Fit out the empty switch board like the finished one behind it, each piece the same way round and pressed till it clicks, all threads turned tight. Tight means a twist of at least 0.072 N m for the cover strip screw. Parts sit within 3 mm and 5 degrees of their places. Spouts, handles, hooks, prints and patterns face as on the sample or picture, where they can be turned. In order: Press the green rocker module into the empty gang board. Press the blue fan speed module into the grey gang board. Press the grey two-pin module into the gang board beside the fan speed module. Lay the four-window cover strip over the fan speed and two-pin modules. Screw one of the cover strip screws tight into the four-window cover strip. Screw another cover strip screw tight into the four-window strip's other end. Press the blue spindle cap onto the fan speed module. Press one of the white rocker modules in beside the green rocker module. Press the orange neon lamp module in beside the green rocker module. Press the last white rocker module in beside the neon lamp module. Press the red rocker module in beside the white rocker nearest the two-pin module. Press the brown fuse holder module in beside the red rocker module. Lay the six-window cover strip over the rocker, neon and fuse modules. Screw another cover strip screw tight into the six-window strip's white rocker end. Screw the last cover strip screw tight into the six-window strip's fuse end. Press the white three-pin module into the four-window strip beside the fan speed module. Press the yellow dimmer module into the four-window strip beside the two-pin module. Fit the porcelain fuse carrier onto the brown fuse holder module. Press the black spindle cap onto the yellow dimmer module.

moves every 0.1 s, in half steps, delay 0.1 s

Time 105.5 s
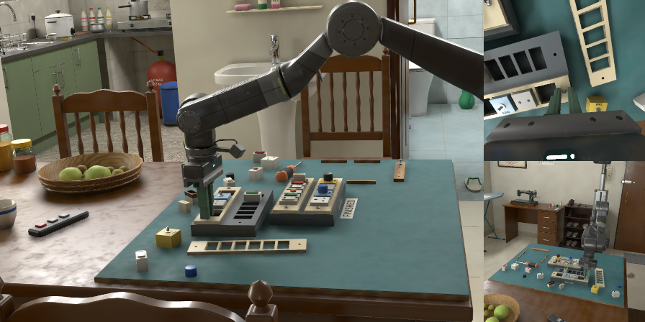C515 R475626611500600500465500406013e554526585

hold
hold
R503498500
hold
R503498500500508500500
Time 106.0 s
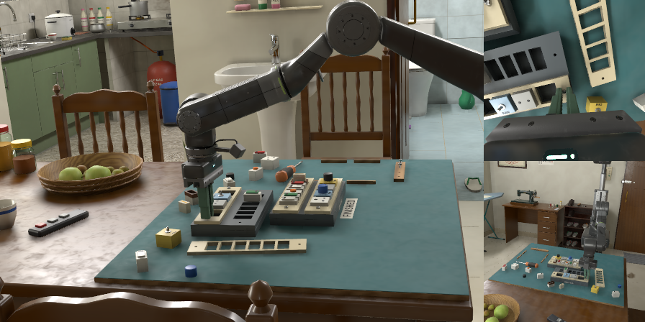C515 R475626611500600499466499406007e554526585

R503498500500546500500
R503498500500588500500
R503498500500608500500
R503498500501610498500
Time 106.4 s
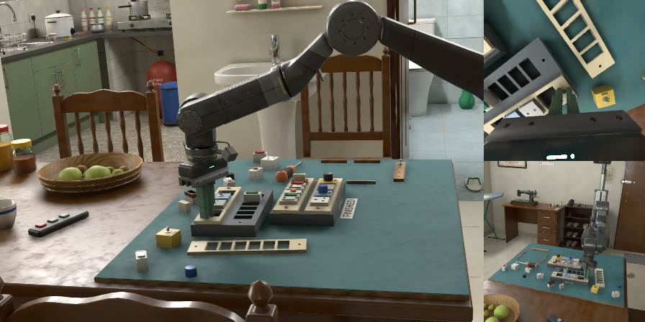C515 R475626611500600499429499430007e555525585

R503498500501610498500
R503498500500612500500
R501498498500612500500
R501498498500612500500
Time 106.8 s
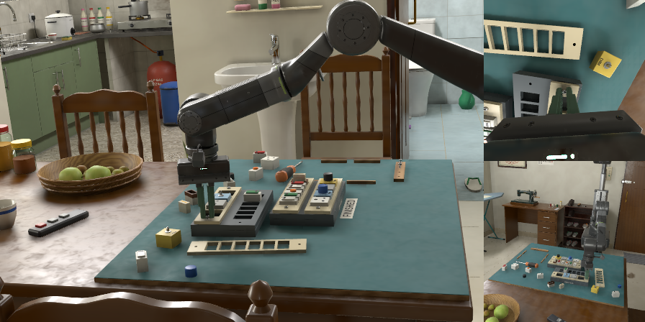C515 R475626611500600500400500505007e555525585

R501498498500612500500
R501498498500610500500
R500498500500610500500
R500498500500612500500
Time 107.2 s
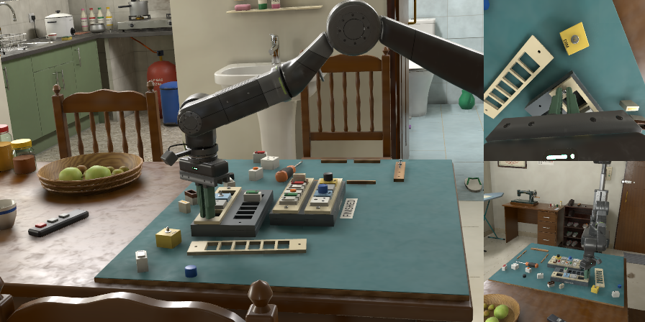C515 R475626611500600500436500577007e555525585

R500498500500612500500
R500498500500612500500
R500498500500612500500
R500498500502610501500
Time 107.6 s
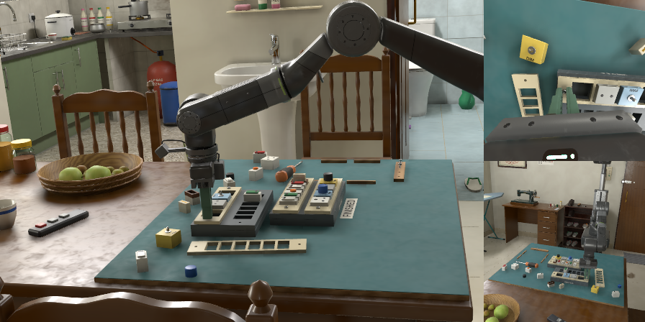C515 R475626611501600500514500599007e554526585

R502498501502610501500
R502496501502612501500
R502496501500612500500
R502496501500612500500
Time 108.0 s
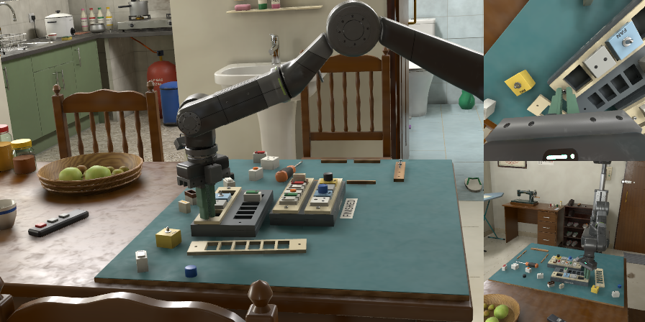C515 R475626610501600500582499557007e554526585

R502496501502612501500
R502496501502610501500
R502496501500610500500
R502496501500612500500
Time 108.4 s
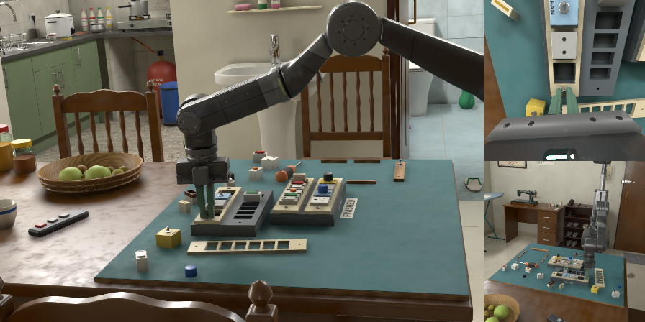C515 R475626610501600500598499479007e554526585

R502496501500612500500
R502496501500612500500
R502496501500612500500
R503496500501604498500
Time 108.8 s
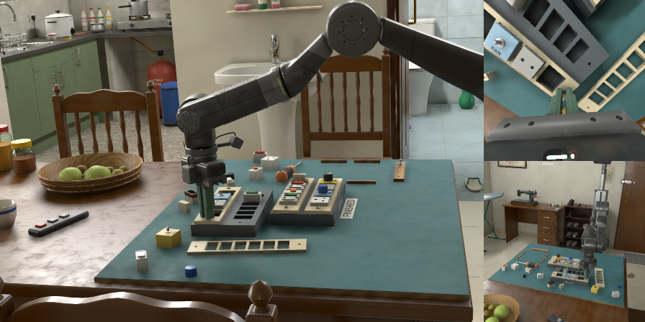C515 R475626611500600499550499413007e554526585

R503496500501564498500
R503496500502524501500
R503496500502504501500
hold
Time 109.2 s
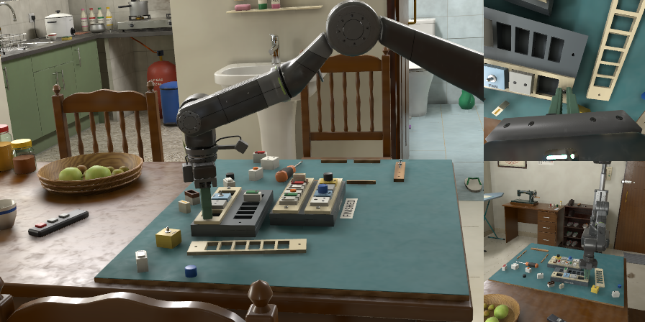C515 R475626611500600500512500401007e554525585

R503496500500498500510
R503496500500500500505
hold
hold
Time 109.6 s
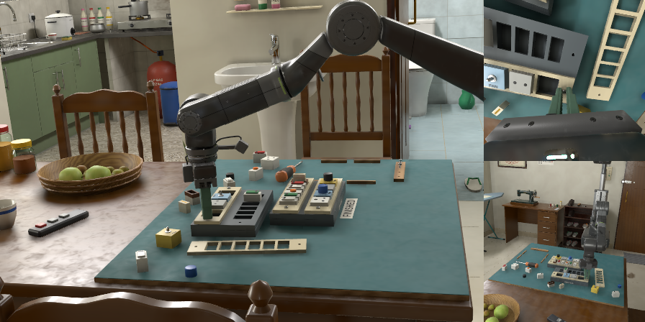C515 R475626611500600500512500401013e555525585

R503498500500492500500
R502500501500454500500
R502500501500412500500
R501498498500392500500
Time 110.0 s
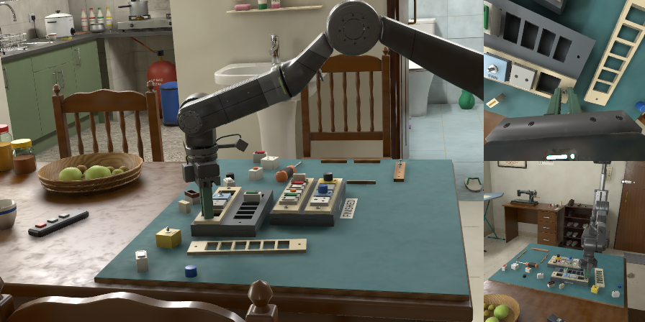C515 R475626611500600500535500406012e555525585

R501498498500388500500
R503498500500388500500
R503500500500390500500
R503498500500390500500
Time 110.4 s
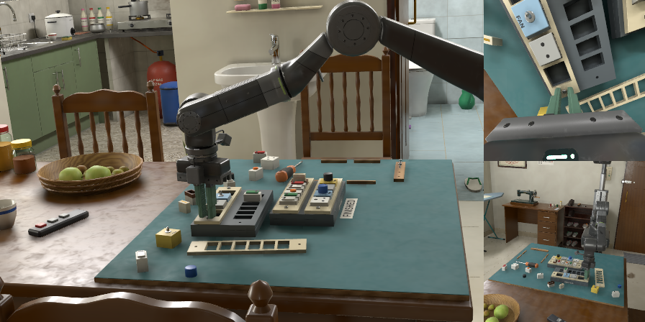C515 R475626611500600500593500462012e554525585

R501498498500388500500
R502498501500388500500
R502498501500388500500
R503498500500390500500
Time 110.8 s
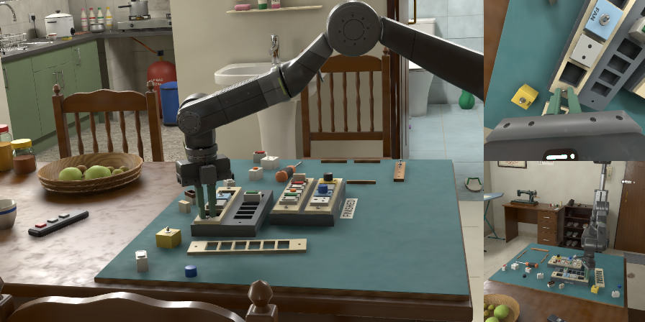C515 R475626611500600500590500543012e554526585

R501498498500390500500
R501498498500388500500
R502498501500388500500
R503498500500388500500
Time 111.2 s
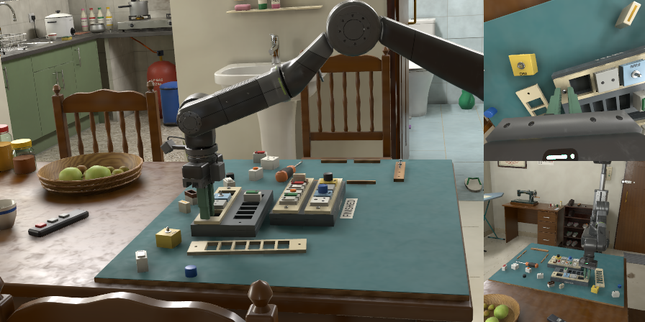C515 R475626611500600500530500596012e554525585

R503498500500390500500
R501498498500390500500
R500498500500388500500
R502498501500388500500
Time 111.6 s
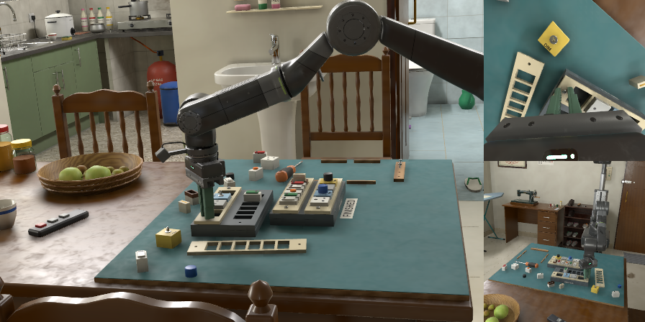C515 R475626611500600500450500587012e554525585

R503498500500388500500
R503498500499390502500
R501498498499390502500
R502498501500388500500
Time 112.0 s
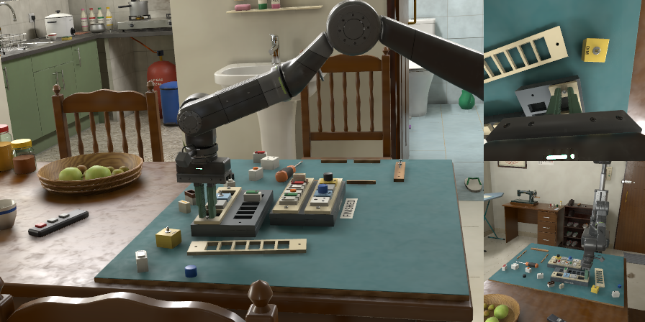C515 R475626611500600500402500522012e555525585

R503498500500388500500
R503498500500388500500
R503498500500390500500
R500498500500390500500
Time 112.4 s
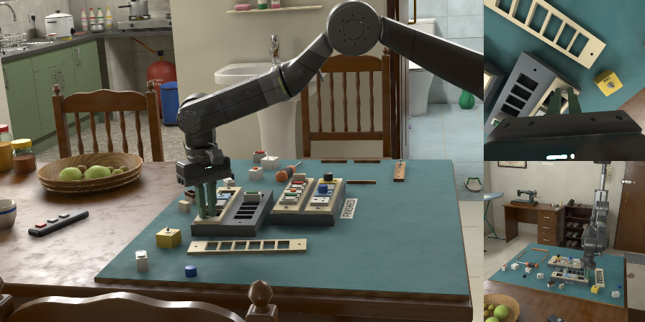C515 R475626611500600500418500442012e554525585

R501500498499396502500
R503500500499434502500
R503498500500476500500
hold
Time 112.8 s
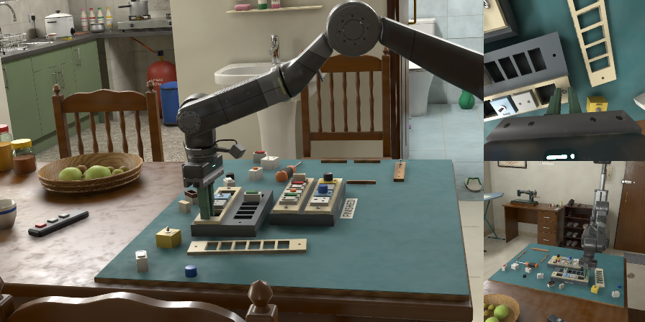C515 R475626611500600499465500406012e554526585

hold
R503498500500500500488
hold
R502500501
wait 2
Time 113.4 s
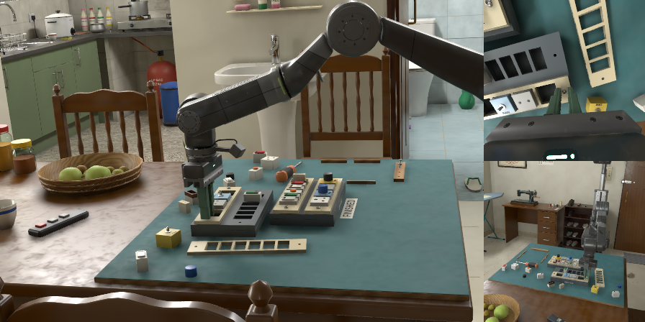C515 R475626611501600500466500406008e554526585

hold
R503500500502508501500
R503500500502546501500
R503500500500588500500
